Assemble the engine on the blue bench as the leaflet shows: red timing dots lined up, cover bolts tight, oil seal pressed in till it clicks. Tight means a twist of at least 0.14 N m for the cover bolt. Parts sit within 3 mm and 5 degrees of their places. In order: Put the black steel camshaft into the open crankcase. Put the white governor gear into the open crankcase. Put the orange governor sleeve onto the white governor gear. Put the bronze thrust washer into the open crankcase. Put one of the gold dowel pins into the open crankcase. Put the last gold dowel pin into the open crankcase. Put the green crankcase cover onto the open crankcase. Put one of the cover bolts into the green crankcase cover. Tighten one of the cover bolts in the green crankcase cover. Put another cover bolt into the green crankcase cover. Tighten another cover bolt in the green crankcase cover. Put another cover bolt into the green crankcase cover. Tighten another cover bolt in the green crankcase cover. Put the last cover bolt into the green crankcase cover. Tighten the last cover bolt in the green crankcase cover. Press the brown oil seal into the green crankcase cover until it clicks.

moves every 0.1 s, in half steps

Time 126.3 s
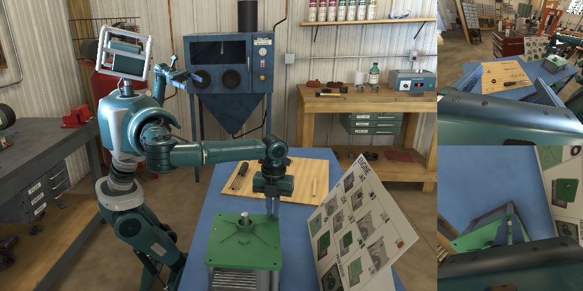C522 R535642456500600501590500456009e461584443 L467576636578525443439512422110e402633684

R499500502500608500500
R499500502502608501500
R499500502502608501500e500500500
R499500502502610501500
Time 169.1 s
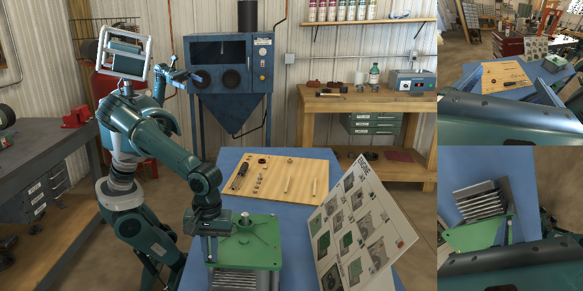C522 R491642411500600500403500525009e434557451 L467576636578525443439512422110e402633684

R501500503503608499500
R501500503501608498500e527474514
R502500501500608500500
R502500501503608499500
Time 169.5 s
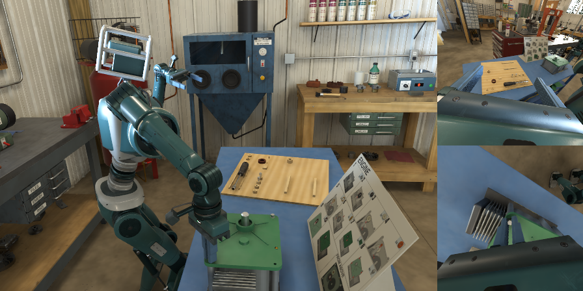C522 R491642411500600500451500587009e440551454 L467576636578525443439512422110e402633684

R502500501501602498510e530480513
R502500501500564500507
R502500501500524500500
hold
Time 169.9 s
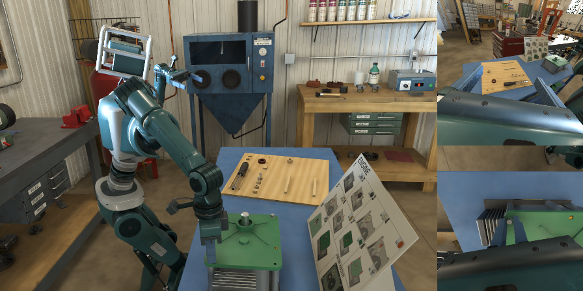C522 R491642411500600500488500599016e444548456 L467576636578525443439512422110e402633684

R498500499500492500500
R498500499500454500500
R500500500500414500500
R500500500499394502500
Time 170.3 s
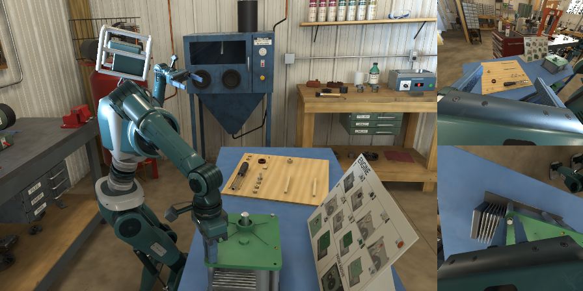C522 R491642411500600500448500585016e441550455 L467576636578525443439512422110e402633684

R500500500499392502500e466530482
R500500500499392502500
R500500500500392500500
R500500500500392500500
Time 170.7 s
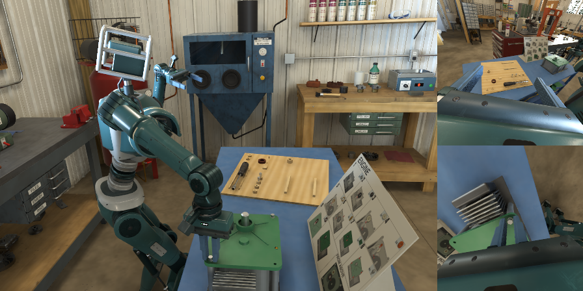C522 R491642411500600501402500522016e435556451 L467576636578525443439512422110e402633684

R500500500500392500500
R500500500499392502500e477530487
R500500500497390501500
R500500500498390499500
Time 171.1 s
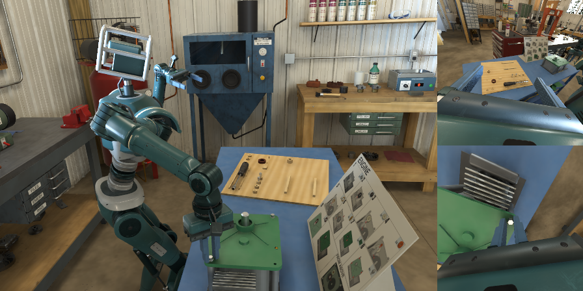C522 R491642411500600500417500444016e430562449 L467576636578525443439512422110e402633684

R500500500500392500500
R500500500499392502500e487528491
R500500500499392502500
R500500500500392500500
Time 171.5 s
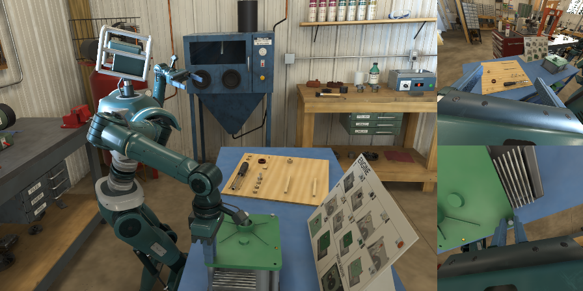C522 R491642411500600500482500402016e427568447 L467576636578525443439512422110e402633684

R500500500500392500500
R500500500499390502500e490526493
R500500500499392502500
R500502500500392500500
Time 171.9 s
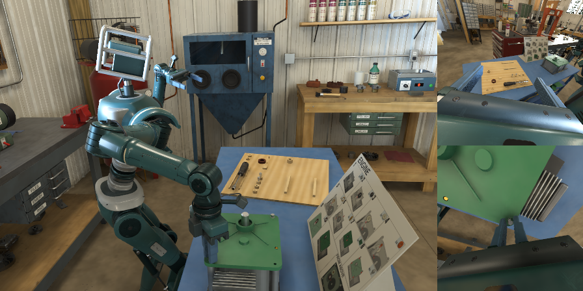C522 R491642411500600500558500419016e425573445 L467576636578525443439512422110e402633684

R500502500500392500500
R500500500499390502500
R500500500499390502500e493522495
R500500500500392500500
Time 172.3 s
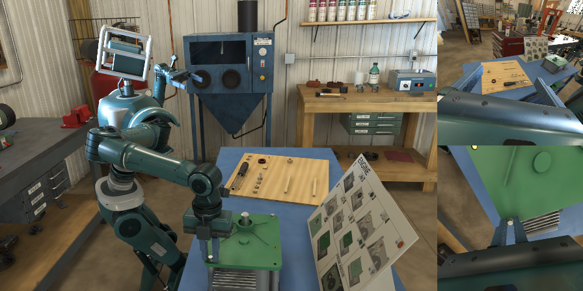C522 R491642411500600500599500487016e424577444 L467576636578525443439511422110e402632684

R500500500500392500500
R500500500499392502500
R500500500499398502500e497516498
R500500500500436500500
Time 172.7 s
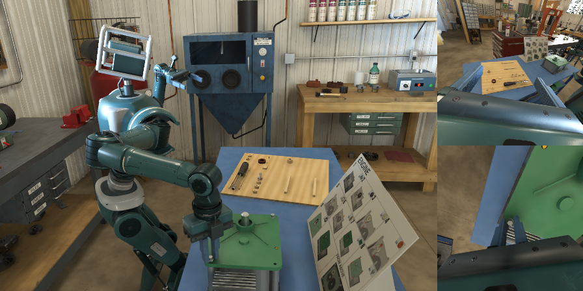C522 R491642411500600500582500557016e424580444 L467576636578525443439512422110e402633684

R500500500500476500500
hold
hold
R500500500500502500484
hold
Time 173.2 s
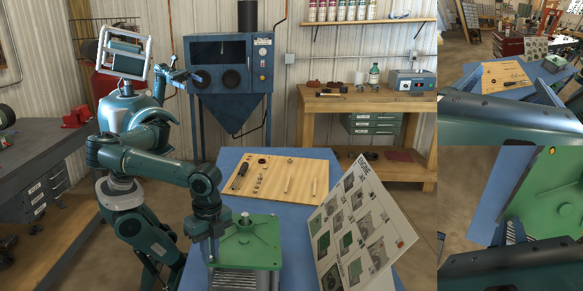C522 R491642411500600500579500561015e423581444 L467576636578525443439512422110e402633684

R500500500500500500500
hold
R500500500500506500500
R500500500500544500500
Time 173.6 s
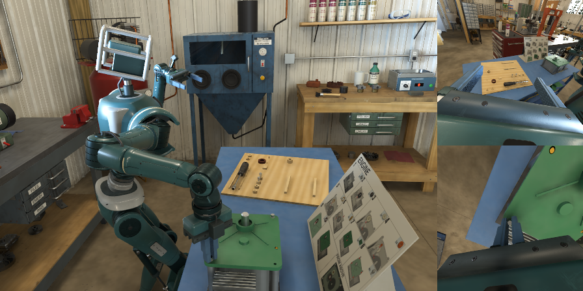C522 R491642411500600500580500559009e423581444 L467576636578525443439512422110e402633684

R500500500501586498500
R500500500501606498500e501488503
R500500500501608498500
R500500500500608500500
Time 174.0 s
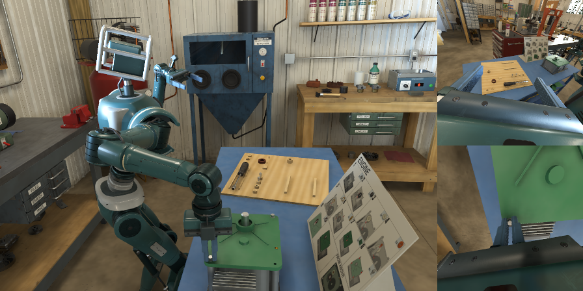C522 R491642411500600500600500493009e424578444 L467576636578525443439512422110e402633684

R500500500500608500500e505484503
R500500500501608498500
R500500500501610498500
R500500500501610498500
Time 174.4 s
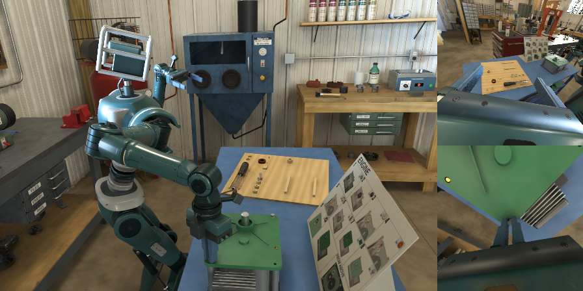C522 R491642411500600500564500423009e425574445 L467576636578525443439512422110e402633684

R500500500500608500500e507482505
R500500500500608500500
R499500502501608498500
R499500502501608498500
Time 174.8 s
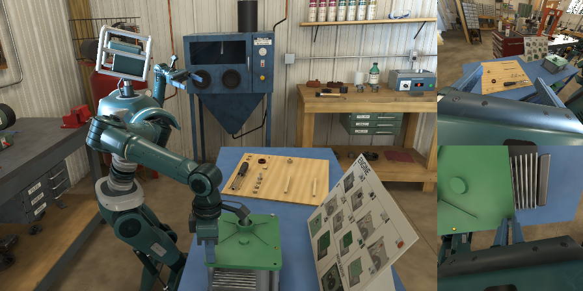C522 R491642411500600500489500401009e427569446 L467576636578525443439512422110e402633684

R499500502503608499500e511478505
R499500502502608501500
R501500503502608501500
R501500503500610500500e514478507
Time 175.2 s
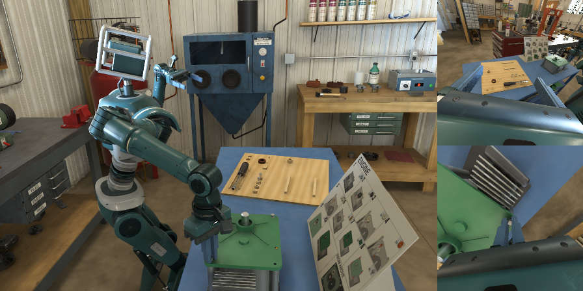C522 R491642411500600500421500439009e430563448 L467576636578525443439512422110e402633684

R501500503501608498500
R501500503501608498500
R501500503503608499500
R501500503503608499500
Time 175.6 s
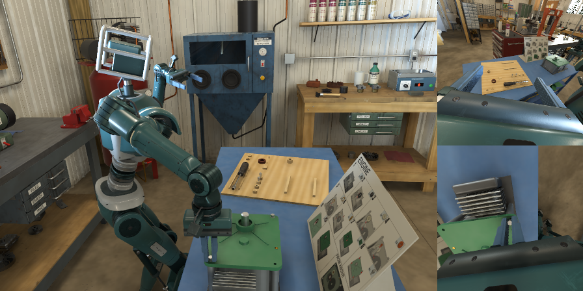C522 R491642411500600500401500515009e433558450 L467576636578525443439512422110e402633684

R501500503501608498500
R501500503501610498500e525476513
R502500504503608499500
R503500502503608499500
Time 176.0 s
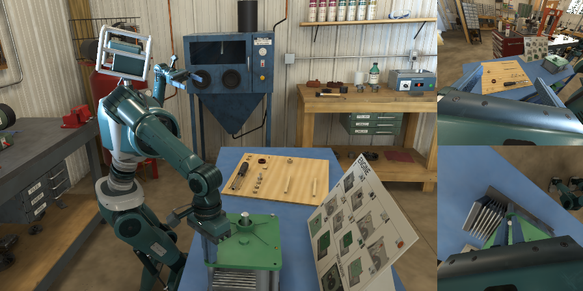C522 R491642411500600500442500581009e439552454 L467576636578525443439512422110e402633684

R503500502501600498510
R503500502500564500507
hold
R498500499500504500500
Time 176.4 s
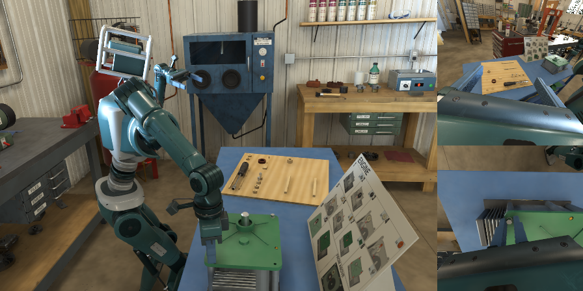C522 R491642411500600500487500599016e444549456 L467576636578525443439512422110e402633684

R498500499500492500500e489506495
R500500500500454500500
R500500500500414500500
R500500500500396500500
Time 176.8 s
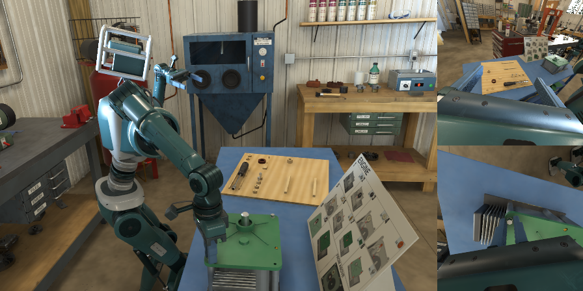C522 R491642411500600500456500590016e441551454 L467576636578525443439512422110e402633684

R500500500500392500500
R500500500499392502500e470530484
R500500500499392502500
R500500500500392500500
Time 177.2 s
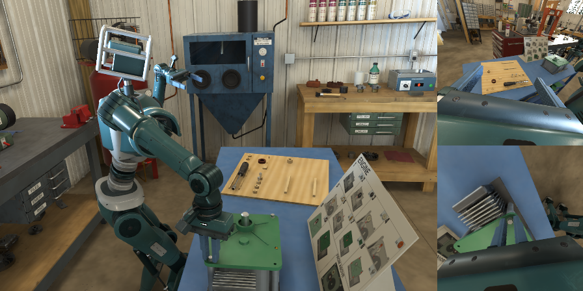C522 R491642411500600500405500531016e434557451 L467576636578525443439512422110e402633684

R500500500500392500500
R500500500498390499500e476530488
R500500500497390501500
R500500500499392502500
